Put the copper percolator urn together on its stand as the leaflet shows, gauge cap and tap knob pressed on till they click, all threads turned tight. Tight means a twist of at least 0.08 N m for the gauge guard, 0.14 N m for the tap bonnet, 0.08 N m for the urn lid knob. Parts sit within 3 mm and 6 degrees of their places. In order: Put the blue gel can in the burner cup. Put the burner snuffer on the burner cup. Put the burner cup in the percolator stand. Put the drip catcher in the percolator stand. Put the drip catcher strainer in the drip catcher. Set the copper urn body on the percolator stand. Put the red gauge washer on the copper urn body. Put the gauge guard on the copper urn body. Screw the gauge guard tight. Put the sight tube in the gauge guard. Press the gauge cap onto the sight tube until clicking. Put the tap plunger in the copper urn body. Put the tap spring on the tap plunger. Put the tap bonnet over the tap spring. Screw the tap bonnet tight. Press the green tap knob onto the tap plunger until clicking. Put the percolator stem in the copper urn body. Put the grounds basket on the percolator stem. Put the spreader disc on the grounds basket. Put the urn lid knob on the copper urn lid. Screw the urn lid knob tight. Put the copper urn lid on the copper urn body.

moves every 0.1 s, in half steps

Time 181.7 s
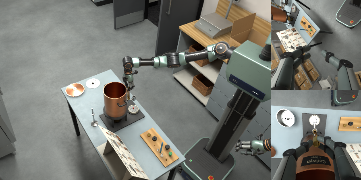C547 R493815551503600496562495422010t500484646i512511647m488512647e571754561 L652788408448582524579557478028t500523645i512478647m488478646e747783415

R504496499502558498500t500522489i500483492m500483492
R504496499502552498500
R504496499502538500500t500515493i500489495m500489495
R504494499502518500500t500514494
Rt500515493i500489495m500488495
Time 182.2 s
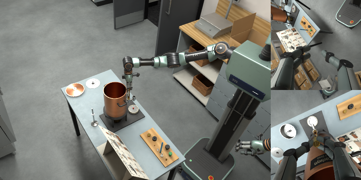C547 R493815551503600496522496403006t500487645i512510646m488510646e571754561 L652788408448582524579557478028t500523645i512478647m488478646e747783415

Rt500517492i500487494m500486494
Rt500519490i500485493m500485493
Rt500520490m500484493
Rt500515493i500488495m500488495
R504496499500498500500t500505498i500496498m500496498
R504496499498494500500t500499500i500501500m500501500
R504496499498474502500t500498500i500502500m500502500
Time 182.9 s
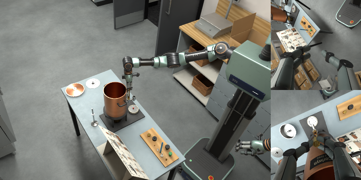C547 R493815551503600496524495403009t500485645i512511646m488511646e571754561 L652788408448582524579557478028t500523645i512478647m488478646e747783415

R502496500498456502500t500497500i500503500m500503500
R502496500498446502500t500496500i500504500m500504500
R504496499498448502500t500504499i500497499m500497499
R504498501500468502500t500515495i500488496m500489496
R504498501500490500500t500524489i500481492m500481492
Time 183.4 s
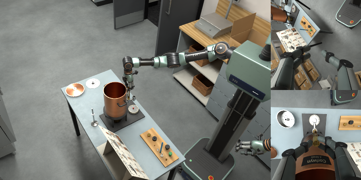C547 R493815551503600496561495421009t500485645i512512646m488511646e571754561 L652788408448582524579557478028t500523645i512478647m488478646e747783415

Rt500518492i500485494m500487495
R504498501500506500500t500516493m500489496
R506496501500518500500m500490496
R506496501502530500500
R504498499502536498500
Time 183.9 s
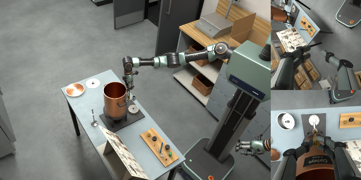C547 R493815551503600496551495414007t500486645i512511646m488509646e571754561 L652788408448582524579557478028t500523645i512478647m488478646e747783415

R504498499502538498500t500518491i500484493m500487494
R504496499502538500500t500520489i500483492m500486493
R504496499500536500500t500523488i500481491m500484492
R504496501500522500500
R504496499
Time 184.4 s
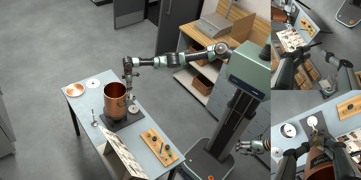C547 R493815551503600496522495403006t500487644i512510646m488509645e571754561 L652788408448582524579557478028t500523645i512478647m488478646e747783415

Rm500484493
hold
Rt500517492i500486494m500488495
Rt500506497i500495498m500496498
R504496499500494500500t500499500i500501500m500501500
R504498499498474500500t500498500i500502500m500502500
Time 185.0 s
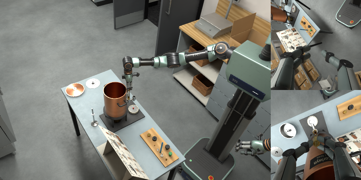C547 R493815551503600496524496403008t500485645i512511646m488510646e571754560 L652788408448582524579557478028t500523645i512478647m488478646e747783415

R504498499498456502500t500497500i500503500m500503500
R504498499498446502500i500503500m500503500
R504498501498448502500t500502499i500498499m500499500
R504496501498468502500t500509497i500492497m500494498
Rt500515495i500488496m500489497
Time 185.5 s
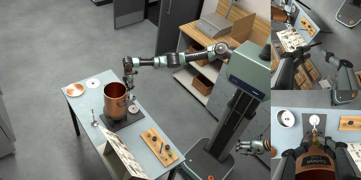C547 R493815551503600496561495421009t500485644i512512646m488511645e571754561 L652788408448582524579557478028t500523645i512478647m488478646e747783415

R504496501500500500500t500513496m500491497
R504496499500506500500t500514494i500489496m500490496
R504496499502518500500t500514493i500488495m500489495
R504496499502530500500t500515493i500487495m500488495
R504496499502538498500
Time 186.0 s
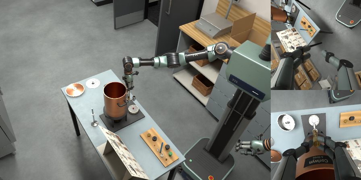C547 R493815551503600496548495412007t500486644i512511646m488510645e571754561 L652788408448582524579557478028t500523645i512478647m488478646e747783415

R504496499500538498500t500516493i500487495m500487495
R504496499500538500500t500518491i500485493m500486494
R504496501502534500500t500521489i500483492m500485493
R504496501502522500500t500522489i500482492m500484493
R504496499m500484492
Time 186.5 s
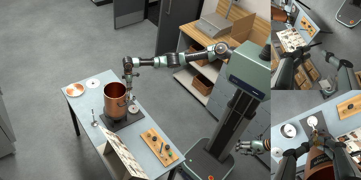C547 R493815551503600496522496403006t500487644i512510646m488509645e571754561 L652788408448582524579557478028t500523645i512478647m488478646e747783415

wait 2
Rt500511495i500491496m500492496
Rt500499500i500499500m500500501
Rt500498500i500501500m500501500
Rt500498500i500503500m500502500
Rt500497500i500504500m500503500
R504498501t500494500i500509500m500510500
Rt500493500i500510500m500511500
